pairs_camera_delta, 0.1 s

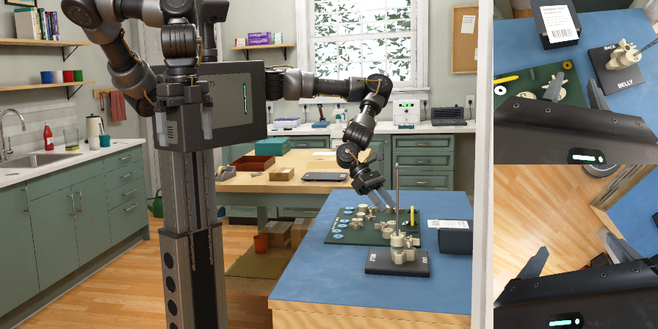R -134 -61 1187, 5 98 18, 74 -16 65, 110. L 443 130 1686, 54 76 -36, -70 16 -70, 45. Base. Camera 577, -5 -98 -18

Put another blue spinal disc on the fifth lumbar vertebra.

R: position x=-1 y=+1 z=+0 | L: position x=+6 y=+0 z=+64 rotation rx=-0.4 ry=+1.1 rz=-0.1 | base forward=+0 left=+0 turn_left=+0.0
